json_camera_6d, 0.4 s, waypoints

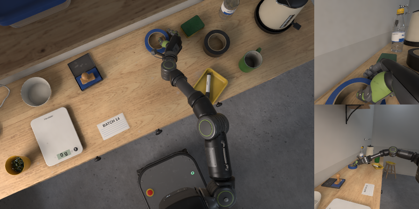R 39 -313 1369, -46 -51 73, 77 -64 3, 37, tips 16 23 114, 25 76 114, 7 77 115, -12 46 63, -26 44 58. Camera 1344, 1 -11 -99
{"arm": {"position": [0.039, -0.313, 1.369], "rotation": [-0.454, -0.569, -0.686, 0.765, -0.643, 0.028], "gripper": 0.037, "thumb": [0.016, 0.023, 0.114], "index": [0.025, 0.076, 0.114], "middle": [0.007, 0.077, 0.115], "ring": [-0.012, 0.046, 0.063], "little": [-0.026, 0.044, 0.058]}}

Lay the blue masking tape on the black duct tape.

{"arm": {"position": [0.040, -0.313, 1.371], "rotation": [-0.457, -0.570, -0.683, 0.765, -0.643, 0.024], "gripper": 0.022, "thumb": [0.016, 0.034, 0.114], "index": [0.026, 0.067, 0.113], "middle": [0.007, 0.068, 0.115], "ring": [-0.012, 0.047, 0.063], "little": [-0.026, 0.044, 0.059]}}
